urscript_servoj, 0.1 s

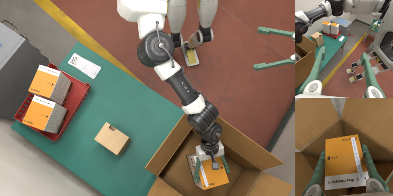R joints 100 11 -105 45 -34 -17 -62, 881 -174 297, 69 5 -72, 8 -100 0, 120. L joints 102 37 -68 99 -62 41 -121, 473 31 569, -33 -81 -48, -93 37 3, 124. Torso joints 535. Camera 753 -427 1447, -20 5 -98, 19 98 1
servoj([1.7536, 0.1860, -1.8351, 0.7783, -0.6015, -0.2916, -1.0867]) # right
rq_move(9) # right
servoj([1.7801, 0.6405, -1.1800, 1.7284, -1.0793, 0.7159, -2.1154]) # left
rq_move(0) # left
set_torso([0.535])

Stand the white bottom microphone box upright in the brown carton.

servoj([1.7004, 0.1574, -1.8516, 0.7100, -0.5490, -0.2770, -1.1128]) # right
rq_move(19) # right
servoj([1.7777, 0.6424, -1.1782, 1.7330, -1.0778, 0.7150, -2.1132]) # left
